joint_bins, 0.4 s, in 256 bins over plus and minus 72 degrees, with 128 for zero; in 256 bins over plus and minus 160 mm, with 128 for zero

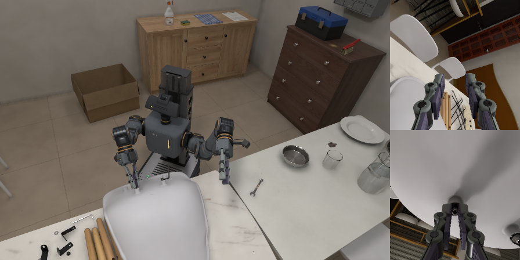R joints 113 -22 29 25 -95 -35, 630 123 146, 50 53 -68, -85 42 -30, 9. L joints 123 23 41 0 -87 -126, 599 495 343, 93 27 -25, 33 -33 88, 30. Torso joints 164. Camera 1198 553 1091, -71 -22 -67, -35 94 6

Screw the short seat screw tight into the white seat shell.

129 128 127 128 128 212 20 128 128 128 128 128 128 73 128
